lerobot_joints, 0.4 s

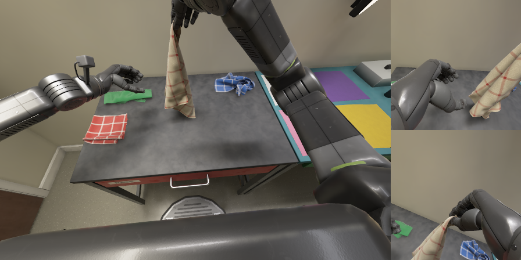R joints 77 14 -45 107 29 -95 62, 534 6 1238, 41 30 -86, 90 0 43, 0, tips 15 41 125, 22 52 126, 4 47 126, -12 47 122, -28 49 109. L joints 73 65 -79 116 46 -29 96, 519 156 1059, 22 -74 -63, -98 -17 -14, 52, tips 15 -13 125, 21 -80 125, 4 -80 126, -13 -81 121, -28 -83 109. Torso joints 332. Base. Head -5 56. Camera 71 -5 1410, 54 -5 -84, -9 -100 0
{"right_j1.pos": 77.2, "right_j2.pos": 13.8, "right_j3.pos": -44.8, "right_j4.pos": 107.4, "right_j5.pos": 28.5, "right_j6.pos": -95.4, "right_j7.pos": 61.5, "right_grip.pos": 0, "right_thumb_x.pos": 14.7, "right_thumb_y.pos": 40.6, "right_thumb_z.pos": 125.1, "right_index_x.pos": 21.7, "right_index_y.pos": 51.9, "right_index_z.pos": 126.0, "right_middle_x.pos": 3.9, "right_middle_y.pos": 47.3, "right_middle_z.pos": 125.5, "right_ring_x.pos": -12.4, "right_ring_y.pos": 46.6, "right_ring_z.pos": 121.6, "right_little_x.pos": -27.7, "right_little_y.pos": 49.1, "right_little_z.pos": 109.4, "left_j1.pos": 72.6, "left_j2.pos": 65.0, "left_j3.pos": -78.6, "left_j4.pos": 116.0, "left_j5.pos": 46.2, "left_j6.pos": -28.9, "left_j7.pos": 95.9, "left_grip.pos": 55, "left_thumb_x.pos": 15.2, "left_thumb_y.pos": -12.7, "left_thumb_z.pos": 124.6, "left_index_x.pos": 20.9, "left_index_y.pos": -80.0, "left_index_z.pos": 125.3, "left_middle_x.pos": 3.7, "left_middle_y.pos": -80.1, "left_middle_z.pos": 125.6, "left_ring_x.pos": -12.7, "left_ring_y.pos": -81.1, "left_ring_z.pos": 121.3, "left_little_x.pos": -28.0, "left_little_y.pos": -82.7, "left_little_z.pos": 109.2, "t1.pos": 331.9, "forward.pos": 0.0, "left.pos": 0.0, "turn_left.pos": 0.0, "pan.pos": -5.0, "tilt.pos": 55.9}

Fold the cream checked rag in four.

{"right_j1.pos": 77.1, "right_j2.pos": 13.9, "right_j3.pos": -44.9, "right_j4.pos": 107.5, "right_j5.pos": 28.4, "right_j6.pos": -95.3, "right_j7.pos": 61.6, "right_grip.pos": 0, "right_thumb_x.pos": 16.9, "right_thumb_y.pos": 57.8, "right_thumb_z.pos": 118.8, "right_index_x.pos": 19.7, "right_index_y.pos": 41.9, "right_index_z.pos": 122.3, "right_middle_x.pos": 4.5, "right_middle_y.pos": 42.2, "right_middle_z.pos": 122.8, "right_ring_x.pos": -12.4, "right_ring_y.pos": 46.5, "right_ring_z.pos": 121.6, "right_little_x.pos": -28.0, "right_little_y.pos": 48.7, "right_little_z.pos": 109.3, "left_j1.pos": 74.6, "left_j2.pos": 70.8, "left_j3.pos": -81.6, "left_j4.pos": 115.9, "left_j5.pos": 55.6, "left_j6.pos": -22.2, "left_j7.pos": 90.2, "left_grip.pos": 54, "left_thumb_x.pos": 15.4, "left_thumb_y.pos": -12.8, "left_thumb_z.pos": 124.6, "left_index_x.pos": 21.0, "left_index_y.pos": -79.8, "left_index_z.pos": 126.0, "left_middle_x.pos": 3.8, "left_middle_y.pos": -80.3, "left_middle_z.pos": 125.7, "left_ring_x.pos": -12.6, "left_ring_y.pos": -81.1, "left_ring_z.pos": 121.3, "left_little_x.pos": -28.1, "left_little_y.pos": -82.6, "left_little_z.pos": 108.8, "t1.pos": 333.0, "forward.pos": 0.0, "left.pos": -0.2, "turn_left.pos": 0.0, "pan.pos": -4.8, "tilt.pos": 55.9}
